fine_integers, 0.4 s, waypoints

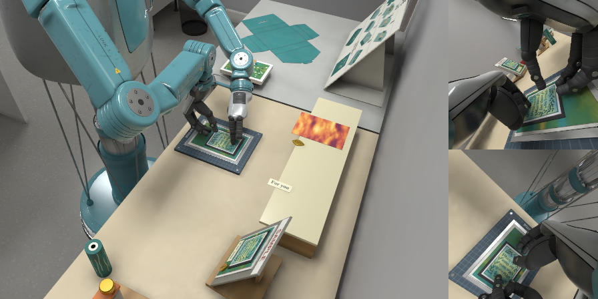R 347 -159 41, 58 -21 -78, -74 27 -62, 14, tips 15 32 125, 24 61 125, 6 61 125. L 418 -183 26, 3 -41 -91, -7 91 -41, 0, tips 21 -44 80, 18 -44 123, 6 -43 74. Base. Camera 441 -908 764, -5 68 -73, 99 10 3
34678,-15901,4146,-15162,21829,-7563,1413,1493,3212,12480,2366,6130,12515,615,6119,12505,41775,-18273,2605,-1198,30508,-6558,0,2108,-4369,8037,1820,-4390,12266,606,-4333,7414,0,0,0

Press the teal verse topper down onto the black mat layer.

34439,-17066,5790,-14150,22906,-7187,1420,1491,3146,12483,2362,6122,12517,602,6099,12506,41817,-18043,2100,-1225,30539,-6649,0,2124,-4449,8085,1942,-3775,11974,574,-4365,7424,5,-11,-1
